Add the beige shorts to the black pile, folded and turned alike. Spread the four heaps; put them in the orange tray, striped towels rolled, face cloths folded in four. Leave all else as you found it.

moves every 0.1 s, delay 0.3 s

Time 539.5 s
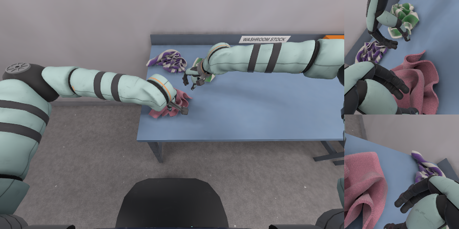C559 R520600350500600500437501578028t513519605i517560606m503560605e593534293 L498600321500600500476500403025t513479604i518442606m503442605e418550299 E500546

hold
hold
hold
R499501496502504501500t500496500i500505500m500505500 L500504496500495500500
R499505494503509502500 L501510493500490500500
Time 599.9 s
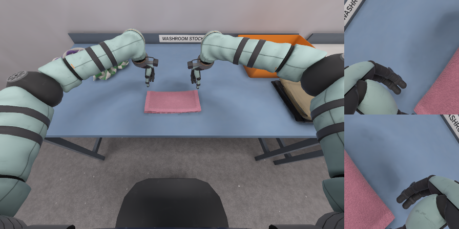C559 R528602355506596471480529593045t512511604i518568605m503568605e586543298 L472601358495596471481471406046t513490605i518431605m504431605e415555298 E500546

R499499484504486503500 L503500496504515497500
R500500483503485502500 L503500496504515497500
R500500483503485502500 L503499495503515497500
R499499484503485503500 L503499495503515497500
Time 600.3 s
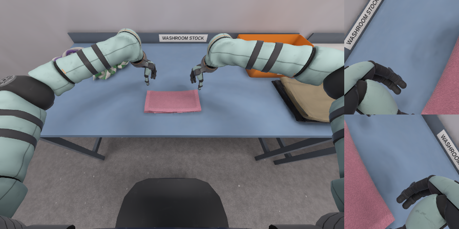C559 R528599350506599485462516591045t512511604i518568605m503568605e595542294 L473599357494599484463483409046t513490605i518431605m504431605e410556296 E500546

R500499484503485503500 L503500495504514498500
R500500484503485503500 L503500496504514498500
R499500484503485503500 L502500496503515497500
R499500484503485503500 L502499496504515497500
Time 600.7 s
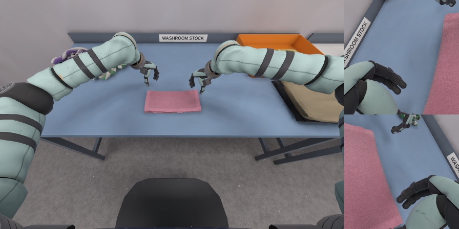C559 R527599343505600491441510580045t512511604i518568605m503568605e601544290 L475599356496599491442490419046t513490605i518431605m504431605e407559294 E500546

R499500484503485503500 L502499495504515497500
R498500484503485502500 L504500496503515497500
R490502488502485502500 L510502496502515498500
R481504493500485501500 L516504496501515500500
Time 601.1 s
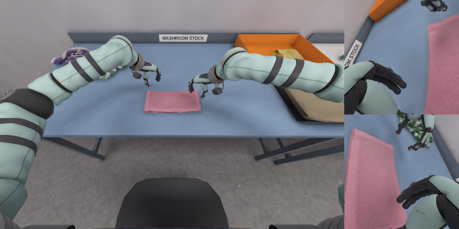C559 R527600337502600497426504567045t512511604i518568605m503568605e607547286 L476600355498600497427496432046t513490605i518431605m504431605e405563292 E500546

R476506495500485500500 L519506497500515500500
R476506495500484500500 L519506497500516500500
R476505494500484500500 L519505496500516500500
R476504494500485500500 L520504496500515500500
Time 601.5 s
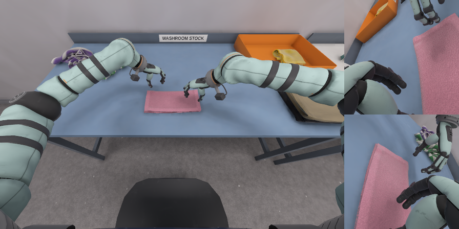C559 R521602332500600500411500545045t512511604i518568605m503568605e606550286 L481602354500600500411500454046t513490605i518431605m504431605e408566293 E500546

R476505494500485500500 L519504496500515500500
R476505494500484500500 L519505497500516500500
R476505494500484500500 L519505497500516500500
R478506494500486500500 L518505496501514500500
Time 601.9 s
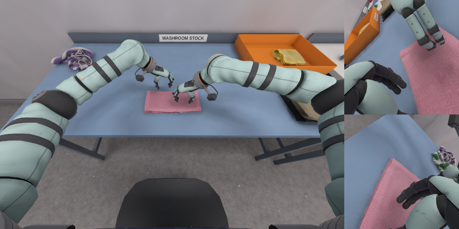C559 R511605330500600500403500522045t512511604i518568605m503568605e598554291 L490605353500600500403500476046t513490605i518431605m504431605e417568296 E500546

R486508496500492500500 L512507497501508500500
R494510498 L505509498
R497510498 L502510499
R498510499501500500500 L501510499
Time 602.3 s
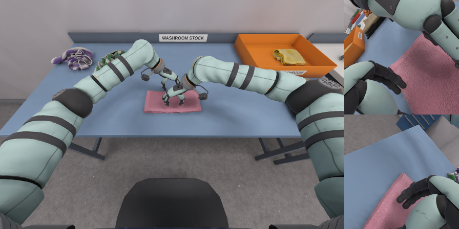C559 R501608328500600499400500500045t512511604i518568605m503568605e589559296 L498608352500600500400500499046t513490605i518431605m504431605e427569298 E500546

R499509499 L501509499
R500508499 L500508499
R500507499 L500507498500500500500
R500506499 L500506498
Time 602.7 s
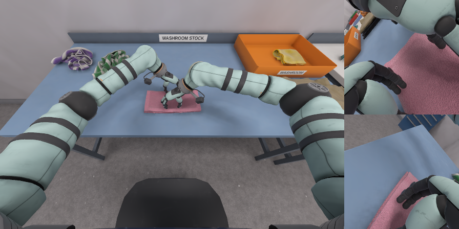C559 R500613328501600500400501499045t512511604i518568605m503568605e586562296 L499613352500600500400500499046t513490605i518431605m504431605e430572298 E500546

R500503499 L499503499
hold
Rt501499500i500501500
Rm500501501 Lt500501500
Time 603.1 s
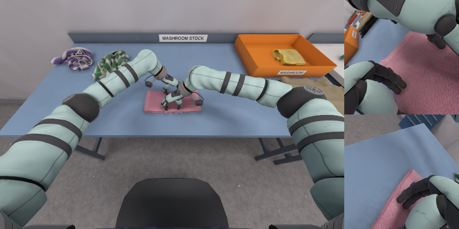C559 R500616328500600500400500499045t512511604i518568605m503568605e586564296 L499616352500600500400500499045t513490605i518432605m504431605e431574298 E500546

Rt501503500i500497500m500498501 Lt500497500i500503500m500503500
Rt500505500i500495500m500496500 Lt500495500i500505500m500505500
Rm500495500
Rt500505500i500495500m500495500 Lt500495500i500505500m500505500
Rt500505500i500495500m500495500 Lt500495500i500505500m500505500
Ri500495500m500495500 Lt500495500i500505500m500505500
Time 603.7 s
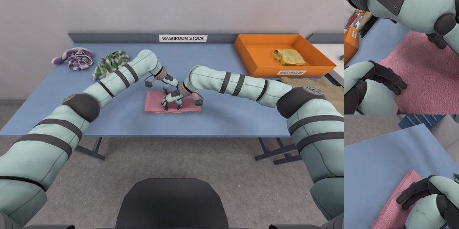C559 R499616329500600500400500499041t512512604i518566605m503566605e586565296 L499616352500600500400500499041t513488605i518434605m504434605e431574298 E500546

Rt500504500i500496500m500495500 Lt500495500i500505500m500505500
Rt501504500i500495500m500496500 Lt500495500i500505500m500505500
Rt501505500m500496500 Lt500495500i500505500m500505500
Ri500496500m500496500 Lt500494500i500505500m500505500
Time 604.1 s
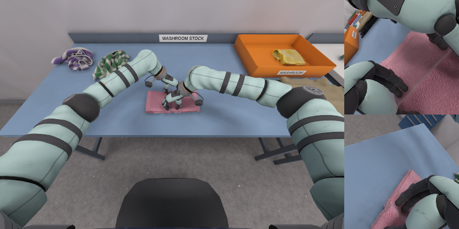C559 R499616329500600500400500499033t512516605i518561605m503560605e586565296 L499616352500600500400500499032t513484605i517439605m504439605e431574298 E500546

Rt500505500i500495500m500496500 Lt500494500i500505500m500505500
Rt500505500m500496500 Lt500494499i500505500m500505500
Rt500506500i500495500m500496500 Lt500494499i500505500m500505500
Rt500506500i500495500m500496500 Lt500494500i500506500m500505500
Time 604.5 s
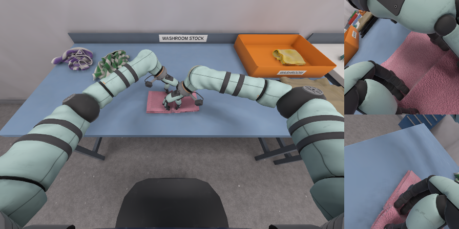C559 R499616329500600500400500499026t512519605i518557605m503557605e586565296 L499616352500600500400500499024t513480605i517444605m504444605e431574298 E500546

Rt500506500i500495500m500496500 Lt500495500i500506500m500505500
Rt501507499i500495500m500496500 Lt500494500i500507500m500506500
Rt501508499i500494499m500495500 Lt500497499i500508499m500506499
Rt501503499i500493499m500495500 Li500509499m500507499
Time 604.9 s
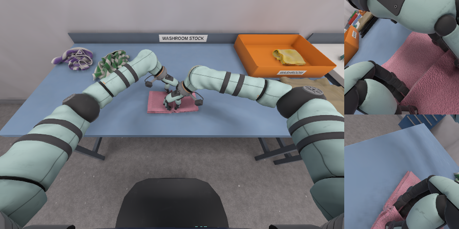C559 R499616329500600500400500499017t512523605i518552606m503552605e586565296 L499616352500600500400500499015t513476605i518449606m504449606e431574298 E500546

Ri500495500m500495500 Lt501488497i500508497m500504498
Ri500498499m500494499 Lt502472490i499517492m500508495
Ri500499499m500494499 Lt505460481i498524487m501512493
Ri500496499m500498499 Lt506458476i498526484m501513492
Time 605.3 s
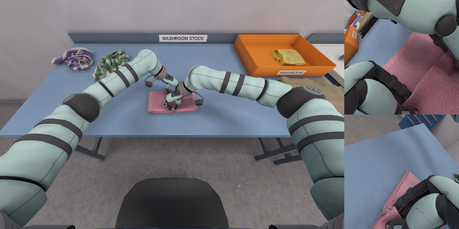C559 R499616329500600500400500499013t512524605i518549606m503549606e586564296 L499616352500600500400500499012t513478605i518453607m503453606e431574298 E500546

Rt502519495i499487496m501495497
Rt504532486i498478490m501490494 Lt506460477
Rt506541478i498473484m501486492 Li498525485m497512493
Ri498474485m501487493 Lm497513493
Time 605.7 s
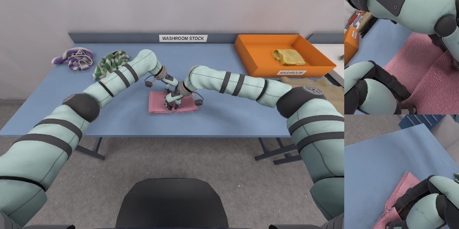C559 R499616329500600500400500499013t512523605i518548606m503547606e586565296 L499616352500600500400500499006t513473605i517455605m506454605e431574298 E500546

Li497526485
hold
Ri498474485m498487494
Rt506538479 Lt505460477
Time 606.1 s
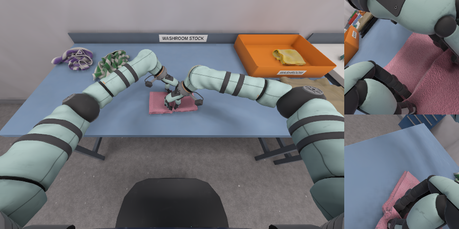C559 R500616329500600500400500499006t512527604i518545605m506545604e586564296 L499616352500600500400500499005t513472605i518455605m502455604e431574298 E500546

Ri497473485
Rm497487493 Li497527485
Rt506539478i497473485
Rm497486493 Lm502513494
Rt507540478 Li497527484
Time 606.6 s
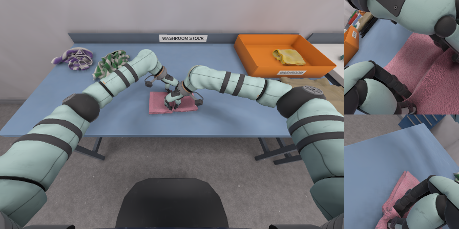C559 R499616329500600500400500499006t512527604i518544605m508545605e586564296 L499616352500600500400500499005t513472605i518455606m503455604e431574298 E500546

Ri497473484 Lt505459476
Lt505458476i497527484
Rm499486492
hold
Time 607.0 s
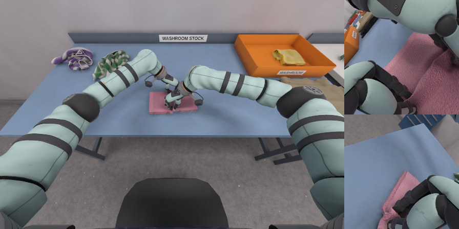C559 R499616329500600500400500499005t511526604i518543606m505544605e586564296 L499616352500600500400500499004t513473605i518456606m501456604e431574298 E500546

Li497528484m503512493
hold
hold
Lm500513493
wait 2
R501494499 L499494499
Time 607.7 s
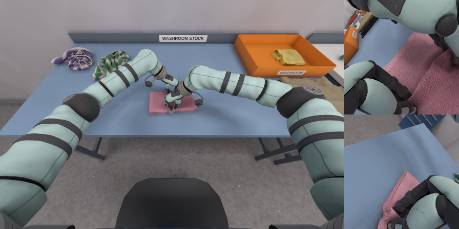C559 R499616329500600500400500499005t511526604i518543606m505544605e586564296 L499616352500600500400500499004t514473605i518456606m505456605e431574298 E500546

R501486499 L499485499
R500481499t507541477 L499480499
R500479498 L500479498
R500479498i497473484e500487502 L500479498
R500480499e499487502 L500480499
